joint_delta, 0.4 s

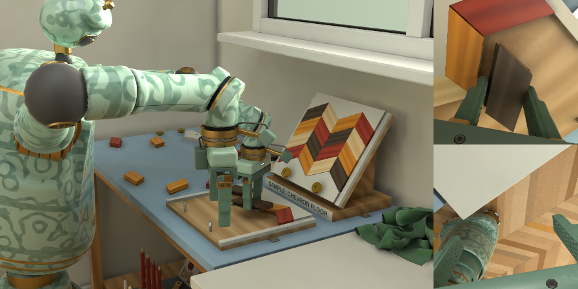R joints -3 115 20 118 142 -97 64, 417 -382 215, 0 0 -100, 0 -100 0, 110. L joints 102 9 -102 73 121 -94 -126, 558 17 54, -1 0 -100, -62 -78 0, 43. Torso joints 232. Base. Camera 280 -1358 628, 13 95 -29, 99 -13 0

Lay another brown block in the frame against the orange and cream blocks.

R501500500501500500500500 L468497497489460525488487 B500500500
